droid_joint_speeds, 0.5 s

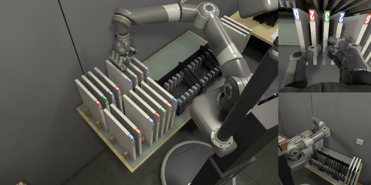R joints 13 75 93 91 -109 110 -65, 545 343 343, -2 5 -100, -30 95 5, 21, tips 0 -23 176, 30 21 178, 0 21 178, -30 22 178. Torso joints 977. Base. Camera -269 612 1261, 53 -23 -82, -42 -91 -2

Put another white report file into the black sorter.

[-0.03, 0.00, -0.01, -0.02, 0.00, -0.01, 0.01, 0.86, 0.000, 0.000, 0.000, 0.000, 0.000, 0.000, 0.000, 0.000, 0.000, 0.000, 0.000, 0.000, 0.000, 0.000, 0.000, 0.000]
